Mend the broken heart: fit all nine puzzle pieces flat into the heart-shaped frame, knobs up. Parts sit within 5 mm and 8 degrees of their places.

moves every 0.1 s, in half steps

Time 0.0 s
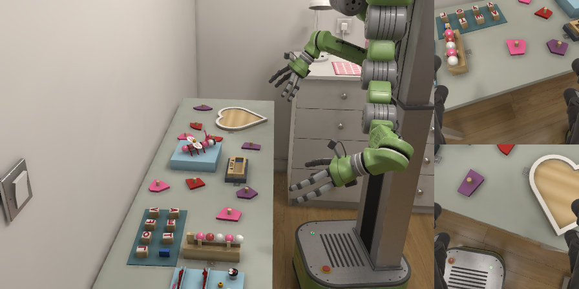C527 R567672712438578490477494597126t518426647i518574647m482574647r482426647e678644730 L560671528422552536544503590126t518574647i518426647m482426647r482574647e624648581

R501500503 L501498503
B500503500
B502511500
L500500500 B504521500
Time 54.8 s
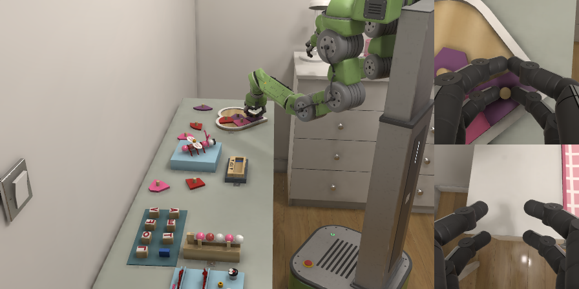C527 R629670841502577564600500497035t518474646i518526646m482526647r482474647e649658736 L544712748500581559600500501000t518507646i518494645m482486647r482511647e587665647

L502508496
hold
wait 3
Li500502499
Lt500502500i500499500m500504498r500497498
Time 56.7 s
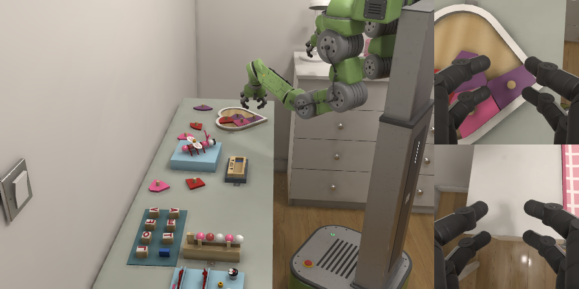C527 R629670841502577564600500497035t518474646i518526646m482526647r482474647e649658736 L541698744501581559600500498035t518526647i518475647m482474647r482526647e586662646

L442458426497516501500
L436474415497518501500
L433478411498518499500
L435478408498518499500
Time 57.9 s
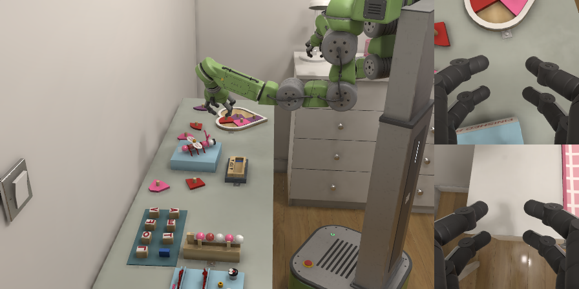C527 R629670841502577564600500497035t518474646i518526646m482526647r482474647e649658736 L504684687521583552592501462036t518526647i518474647m482474647r482526647e566648636

L456480400496518500500
L459484399497518501500
Re499502502 L462486398497518501500e458444472
Re499504502 L464490397497518501500e459442470
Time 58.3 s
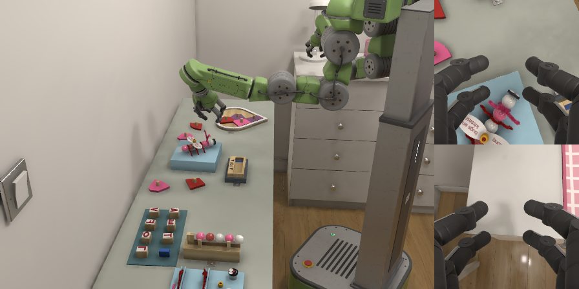C527 R629670841502577564600500497035t518474646i518526646m482526647r482474647e649658736 L496681666527584548586501450036t518526647i518474647m482474647r482526647e556640630

L467494396497516501500
L471506396497516501500
L473512397496518503500
L477524399496518503500
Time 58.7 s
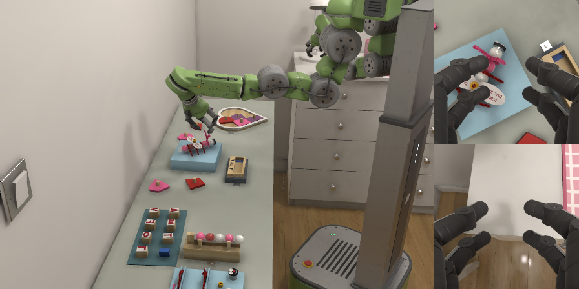C527 R629670841502577564600500497035t518474646i518526646m482526647r482474647e649658736 L489683644532584543579501439036t518526647i518474647m482474647r482526647e547632623

L480536400496518503500
L485548405497518501500
L487554410497518501500
L487558414496516503500
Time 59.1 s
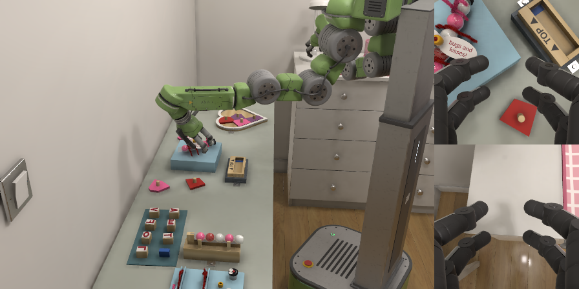C527 R628670841502577564600500497035t518474646i518526646m482526647r482474647e649658736 L486693625538585538571500429036t518526647i518474647m482474647r482526647e539634615

L486554421496512503500e470520466
L486542436
L486530454498502504500
L491514476
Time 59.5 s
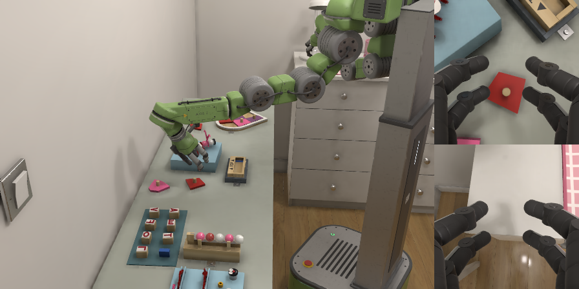C527 R628670841502577564600500497035t518474646i518526646m482526647r482474647e649659736 L483702612538585536568501426036t518526647i518474647m482474647r482526647e533637609

hold
hold
hold
L502498501
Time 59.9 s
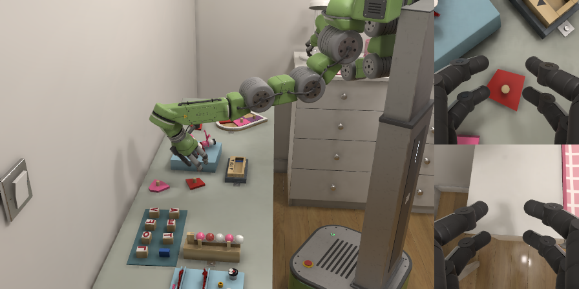C527 R628670841502577564600500497035t518474646i518526646m482526647r482474647e649659736 L482702612538586535568501426036t518526647i518474647m482474647r482526647e533638608

hold
L502508501t500498500i500501500m500502500r500498500
L502524501t500496499i500506498m500506498r500494498e493504501
L501538503t500498500i500503500m500502500r500497500
L501542503t500499500i500502500m500502500r500498500
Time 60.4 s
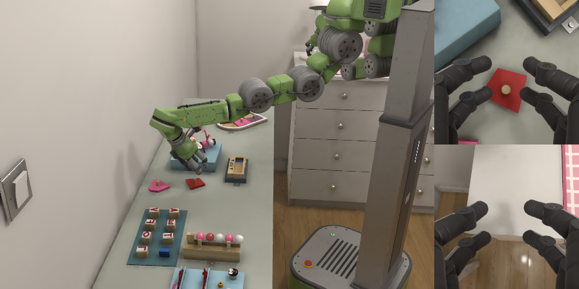C527 R628670841502577564600500497035t518474646i518526646m482526647r482474647e649658736 L482707612538586536568501426030t518523646i518478646m482478646r482522646e532639608

L504544502498500499500t500495499i500506499m500506499r500494499
L503538499t500499500i500501500m500501500r500499500
L502526501t500496499i500506499m500505499r500494499
L502512501t500501501i500498501m500498501r500502501
